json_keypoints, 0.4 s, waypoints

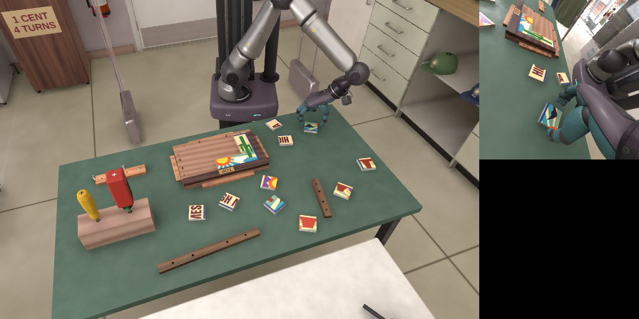R 272 285 885, 0 0 -100, -22 -98 0, 58, tips 15 10 124, 24 84 125, 6 84 125, -10 40 66, -21 39 60. Base. Camera 1212 -4 1675, -69 1 -73, 2 100 0
{"arm": {"points": [271.7, 285.3, 1004.7, 280.7, 323.6, 884.8, 263.4, 247.3, 884.7], "thumb": [15.2, 10.3, 124.3], "index": [23.6, 83.5, 125.4], "middle": [6.1, 83.6, 125.4], "ring": [-9.8, 40.0, 66.2], "little": [-21.4, 38.9, 59.7]}, "base": [0.0, 0.0, 0.000]}

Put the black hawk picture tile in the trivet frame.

{"arm": {"points": [271.4, 285.5, 984.1, 280.4, 323.6, 864.2, 263.2, 247.7, 864.0], "thumb": [15.1, 10.6, 124.3], "index": [23.0, 83.9, 125.4], "middle": [6.3, 84.2, 125.3], "little": [-21.6, 38.9, 59.4]}}
